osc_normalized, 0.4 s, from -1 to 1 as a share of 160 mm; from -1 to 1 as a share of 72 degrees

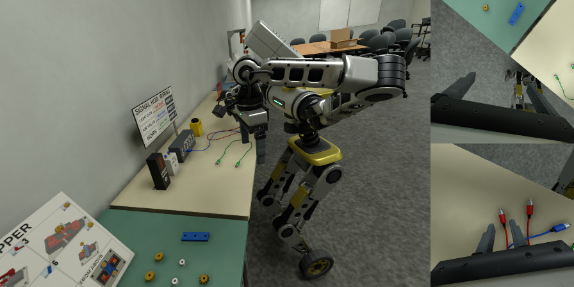R 187 -433 55, -33 -8 -94, -25 97 0, 32. L 374 369 306, 0 0 -100, 0 -100 0, 110. Base. Camera 535 848 599, -11 -88 -46, -97 20 -14

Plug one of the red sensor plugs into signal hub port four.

[-0.058, -0.008, -0.198, -0.002, -0.003, 0.014, 0.42, 0.000, 0.000, 0.000, 0.000, 0.000, 0.000, -1.00, 0.000, 0.000, 0.000]
